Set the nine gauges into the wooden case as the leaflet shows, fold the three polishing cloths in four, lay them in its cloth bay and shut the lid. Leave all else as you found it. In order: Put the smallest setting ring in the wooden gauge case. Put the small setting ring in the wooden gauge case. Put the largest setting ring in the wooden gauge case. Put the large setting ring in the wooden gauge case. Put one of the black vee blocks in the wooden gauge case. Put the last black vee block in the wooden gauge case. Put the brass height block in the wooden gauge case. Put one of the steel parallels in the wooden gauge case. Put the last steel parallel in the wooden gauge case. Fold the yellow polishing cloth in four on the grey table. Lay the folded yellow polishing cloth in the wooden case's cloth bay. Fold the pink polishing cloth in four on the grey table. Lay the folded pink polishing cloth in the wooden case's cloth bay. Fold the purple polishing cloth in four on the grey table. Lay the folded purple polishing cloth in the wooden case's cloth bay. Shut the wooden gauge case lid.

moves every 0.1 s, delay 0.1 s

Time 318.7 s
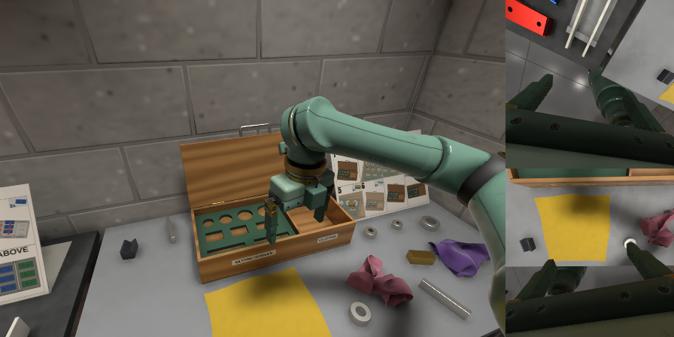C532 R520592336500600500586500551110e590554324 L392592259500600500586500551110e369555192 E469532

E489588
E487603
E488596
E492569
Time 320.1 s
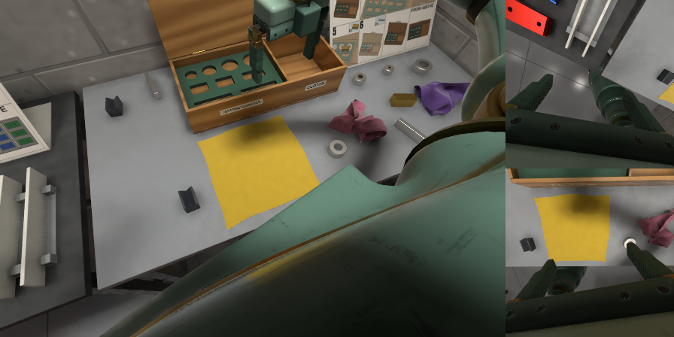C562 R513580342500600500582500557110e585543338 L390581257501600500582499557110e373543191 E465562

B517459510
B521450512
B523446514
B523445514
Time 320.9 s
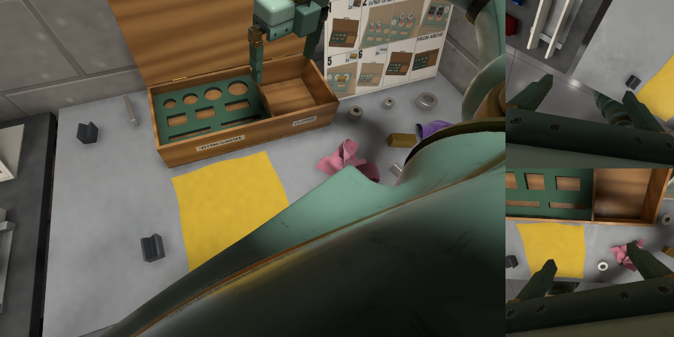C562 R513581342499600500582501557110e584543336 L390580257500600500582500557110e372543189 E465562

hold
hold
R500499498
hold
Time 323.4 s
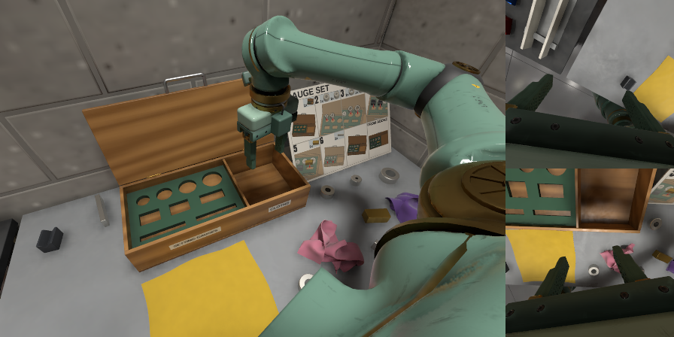C545 R510593345500600500577501564060e582549336 L387587240500600500575500567110e377549170 E458545

R541522520501505500500
R540522520501505500500
R540521521500504500500
R541521521500504500500
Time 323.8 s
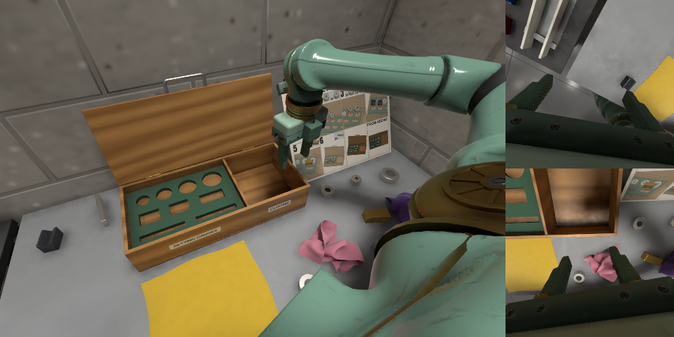C545 R527602353499600500581501559060e595544327 L387587240500600500575499567110e377549170 E458545

R542522521501504500500
R541522520501504500500
R541522521501504500500
R541521521501505500500
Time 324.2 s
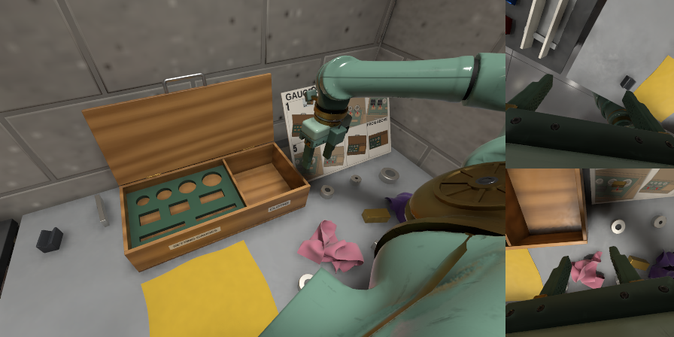C545 R544612362499600500584501554060e602538321 L387587240500600500575500567110e377550170 E458545

R541522521500505500500
R541522520500504499500
R541521520501504499500
R541521520501504500500
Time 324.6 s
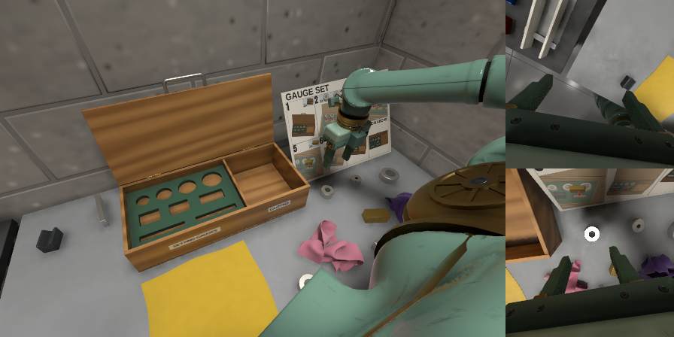C545 R561622370500600499587501548060e603536319 L387587240500600500575500567110e377549170 E458545

R540522520501504500500
R540522520501504500500
R540522520501505500500
R537520519500504500500
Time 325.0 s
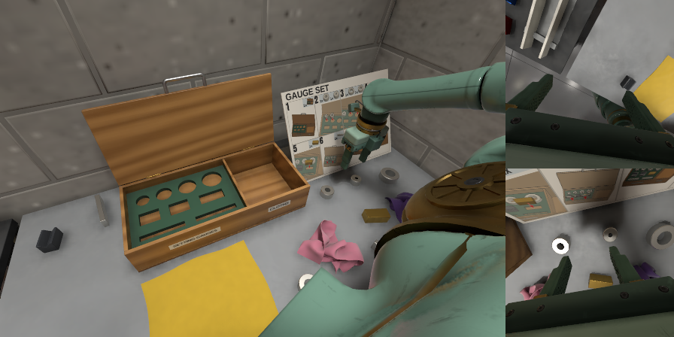C545 R578631379499600500590501543060e602539320 L387587240500600500575500567110e377549170 E458545

R523513512500503500500
R508505504
hold
hold
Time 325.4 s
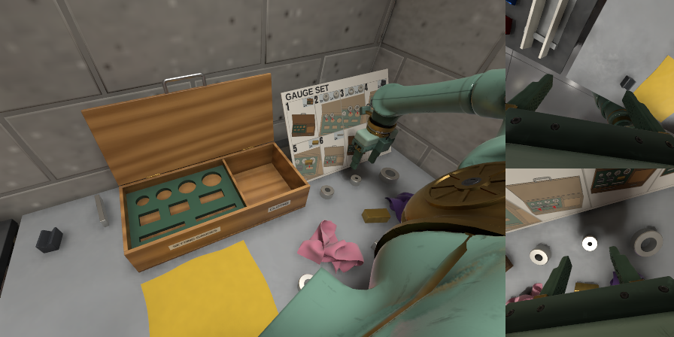C545 R584634382499600500591501541060e601542322 L387587240500600500575500567110e377549170 E458545

hold
hold
R500511500500500500490
R500521499
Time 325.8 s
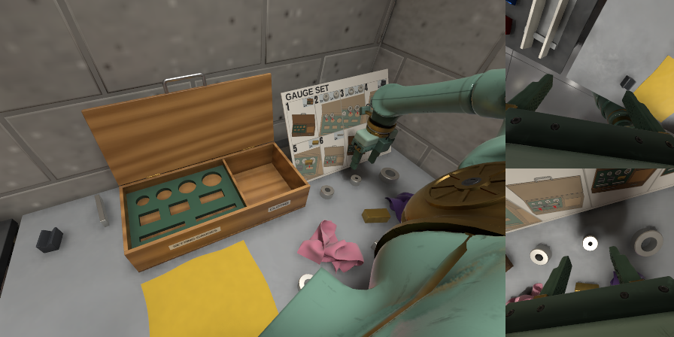C545 R584637382499600500591501540050e600542322 L387587240500600500575500567110e377549170 E458545

R500527498
R500527499
R499527499
R500525498
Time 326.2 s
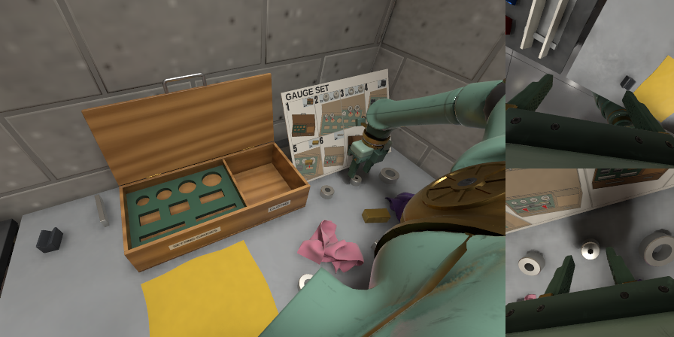C545 R584647381499600499591501540050e597548325 L387587240500600500575500567110e377549170 E458545

R500516499501500499500
hold
hold
R500499499500500500460
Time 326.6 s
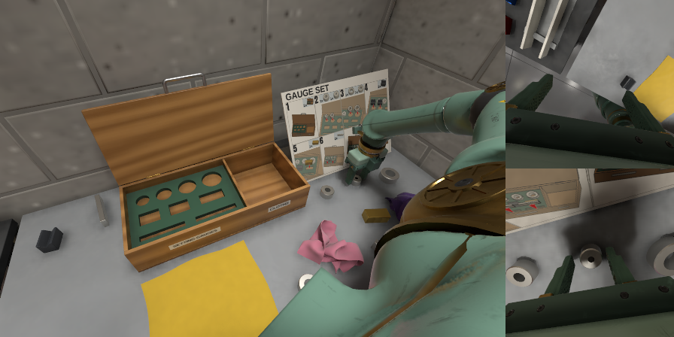C545 R584652381500600500591500540050e596551326 L387587240500600500575500567110e377550170 E458545

R500499500500500500460
R500500500500499500467
hold
R500499499500500500500
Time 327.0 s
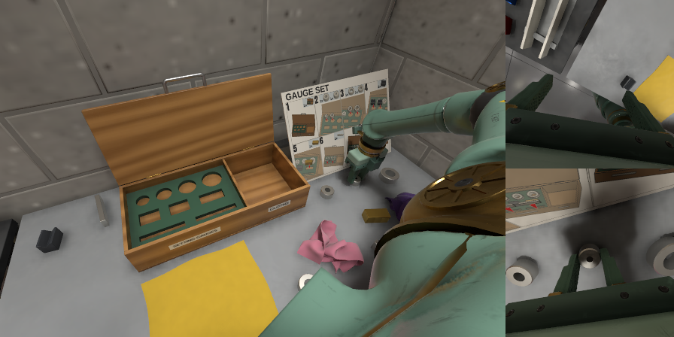C545 R584652381500600500591500541033e596551326 L387587240500600500575500567110e377549170 E458545

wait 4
R500499500
hold
hold
R499484499
R497470498
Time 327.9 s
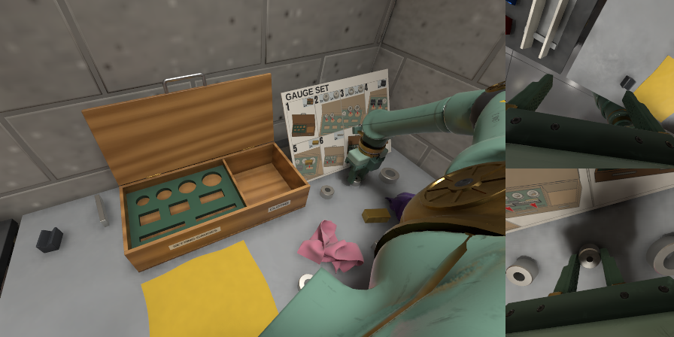C545 R584650381500600500591500541033e597549325 L387587240500600500575500567110e377549170 E458545

R496463497
R493464497
R490466497
R486469496
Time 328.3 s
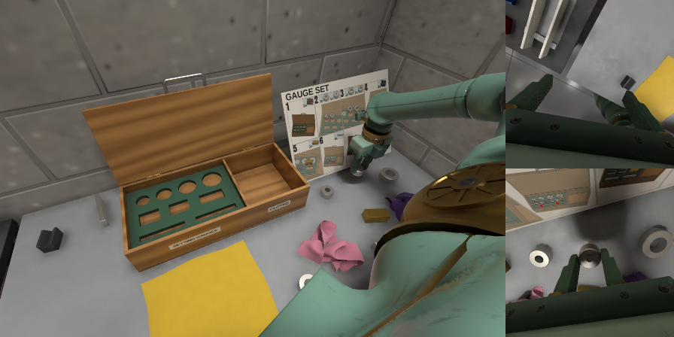C545 R581635380500600501591500541033e601541321 L387587240500600500575500567110e377550170 E458545

R479472495499500501500
R473475494
R468478493
R463481492
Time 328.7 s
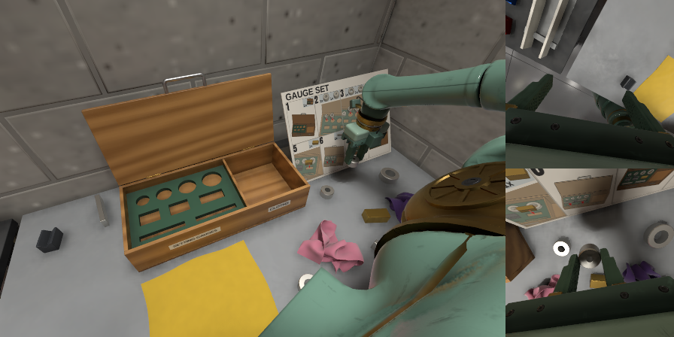C545 R570624378500600500591500541033e602538320 L387587240500600500575500567110e377549170 E458545

R459485492
R457487492
R455490492
R454493492
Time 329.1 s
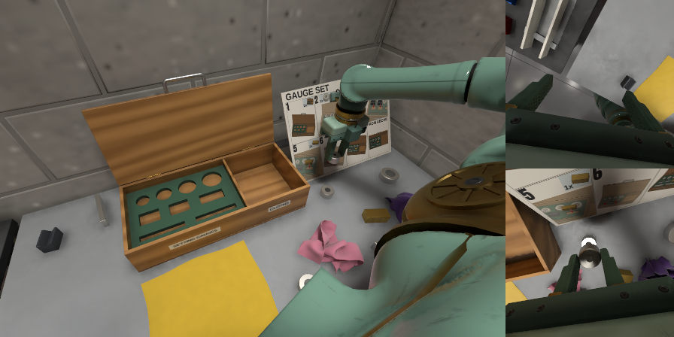C545 R553619375500600500591500541033e599541323 L387587240500600500575500567110e377549170 E458545

R452496492
R451498492
R449500493e474519519
R449500493
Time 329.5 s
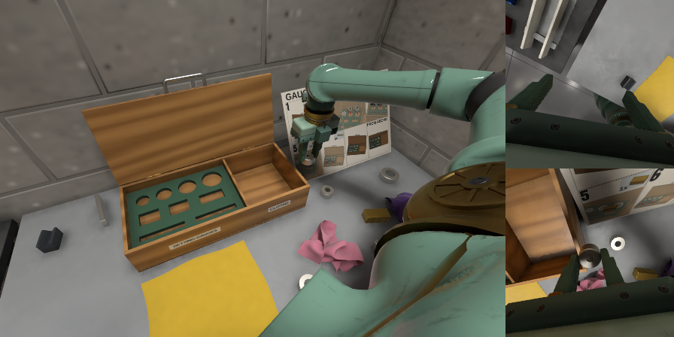C545 R532618372500600500591500541033e591550330 L387587240500600500575500567110e377550170 E458545

R449499493
R450501491499500501500
R449500492
R450500493
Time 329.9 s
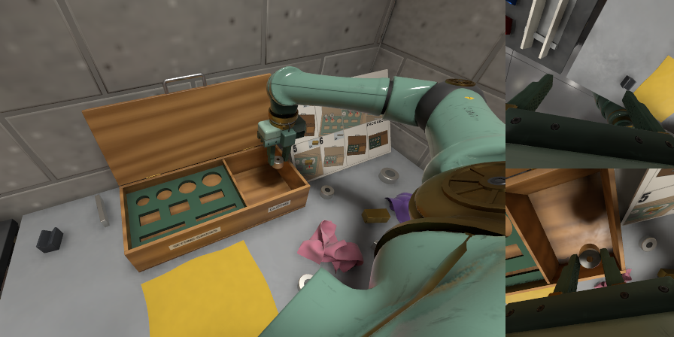C545 R511618369499600500591501541033e577557337 L387587240500600500575500567110e377550170 E458545

R449500492500500500500
R450500492
R449499492
R450499493
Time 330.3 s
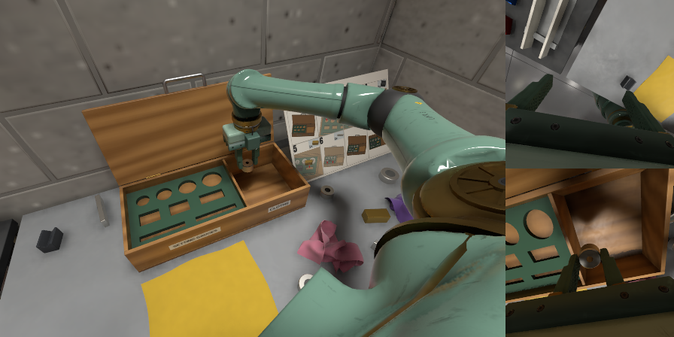C545 R490618366500600500591500541033e559562342 L387587240500600500575500567110e377550170 E458545

R450500493
R450500493
R450499492
R450499492
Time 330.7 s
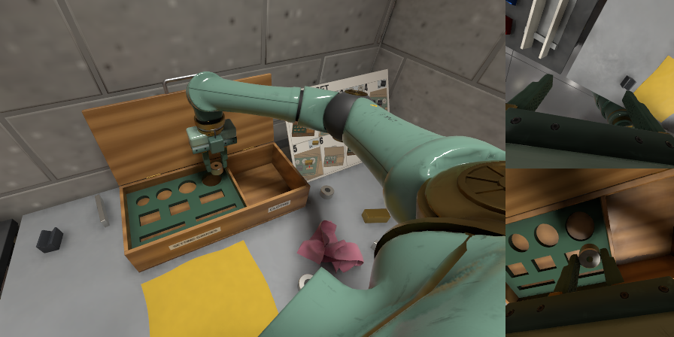C545 R469619363500600500591500541033e539564343 L387587240500600500575500567110e377550170 E458545

R449499492
R454500493
R470500495
hold
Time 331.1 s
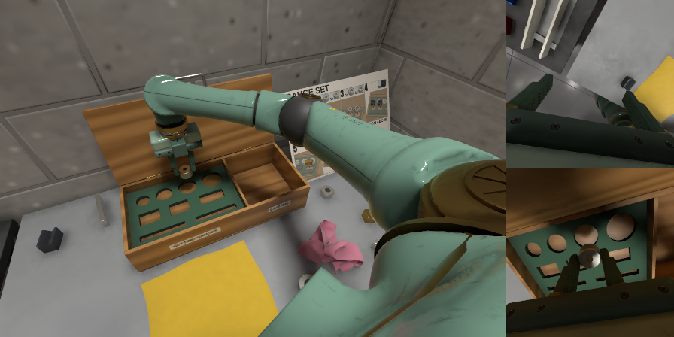C545 R451619360500600500591500541033e521564340 L388587240500600500575500567110e378550170 E458545

hold
hold
R500499500
hold
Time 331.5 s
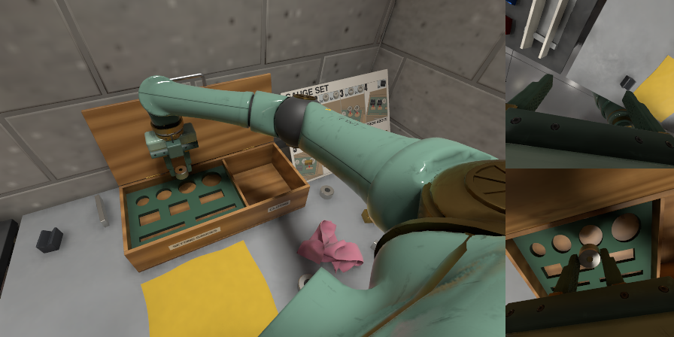C545 R451619361499600500591500541033e521564340 L387587240500600500575500567110e377550170 E458545

R493500497
R481504492
R471506488
R467506487500500500500
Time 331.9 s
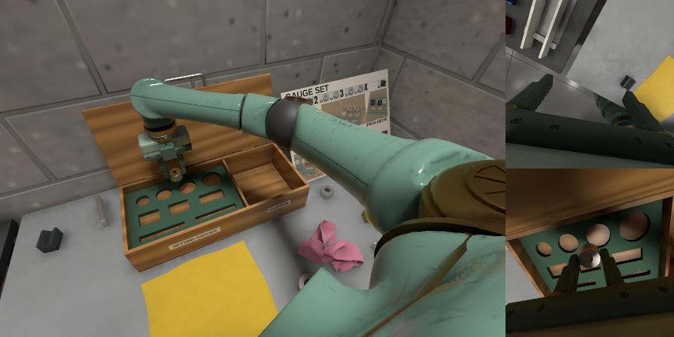C545 R442621357500600500591500541033e513564337 L387587240500600500575500567110e378550170 E458545

R467506487
R467506486
R472507488
R480508491
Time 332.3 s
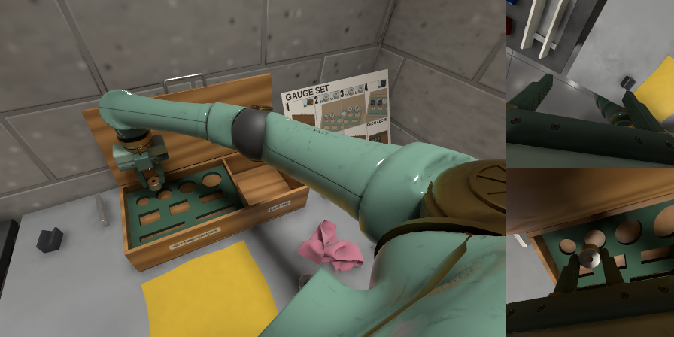C545 R430623353500600500591500541033e499563328 L387587240500600500575500567110e378550170 E458545

R487510495
R490511495
R490510495
R489510494
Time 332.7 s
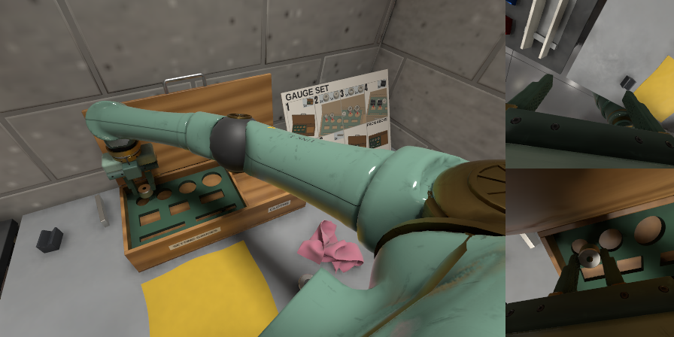C545 R425628351499600500591501541033e492564322 L387587240500600500575500567110e377550170 E458545

R492507496
R496503498
hold
hold
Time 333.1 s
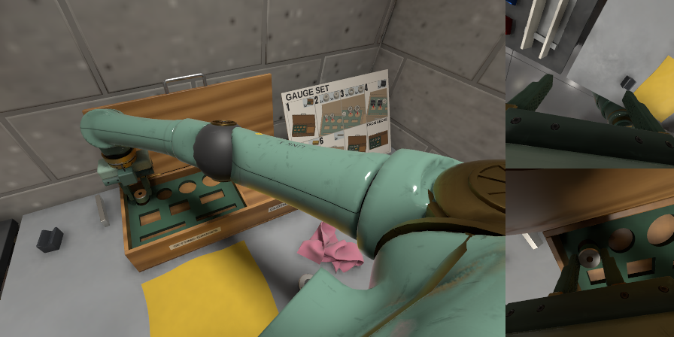C545 R423630350499600500591501541033e488563319 L387587240500600500575500567110e378550170 E458545

hold
R499501500
R498502500
R498503500
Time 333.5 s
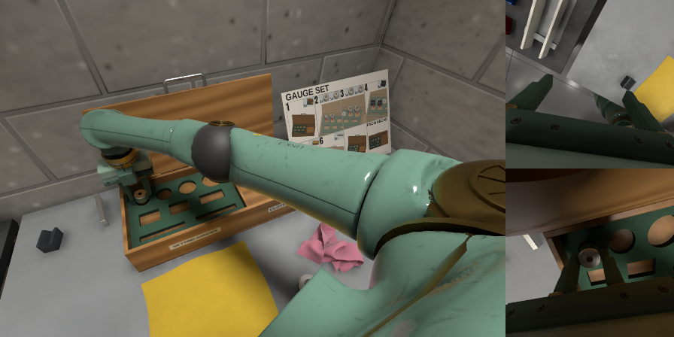C545 R423631350499600500591501541033e486562317 L387587240500600500575500567110e378550170 E458545

R499504500
R500505500
R501505500
R501505500
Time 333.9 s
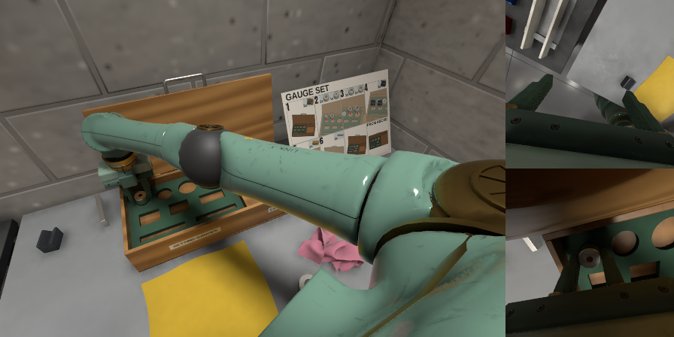C545 R422633350499600500591501541033e484562314 L387587240500600500575500567110e378550170 E458545

R501505499
hold
hold
hold
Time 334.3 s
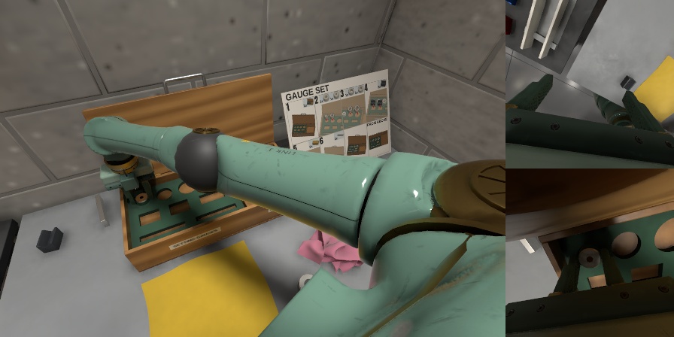C545 R422635350499600500591501541033e483562313 L387587240500600500575500567110e378550170 E458545

hold
R500500500500500500514
R500500500500500500508
R500498500e500500501
R500487500e510501515
